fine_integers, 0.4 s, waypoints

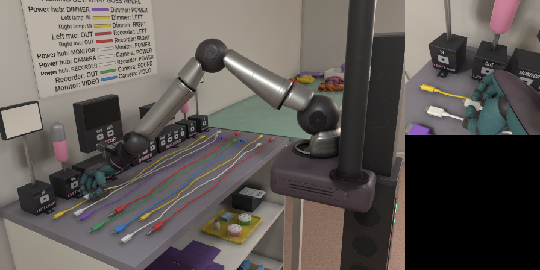R 667 357 17, 4 50 -86, 100 -3 3, 2, tips 19 34 107, 18 57 108, 7 44 67, -10 40 60, -21 40 54. Base. Camera -195 988 519, 53 -80 -30, -84 -54 -5
66714,35707,1663,-19569,-19247,-5616,189,1860,3355,10653,1830,5703,10847,667,4386,6727,-990,3977,5991,-2129,3987,5407,0,0,0

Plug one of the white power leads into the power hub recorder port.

65785,33065,8154,-22752,-16518,-7291,30,1826,4254,10164,1977,4703,10265,669,4488,6335,-990,4077,5691,-2129,4087,5207,0,7,1
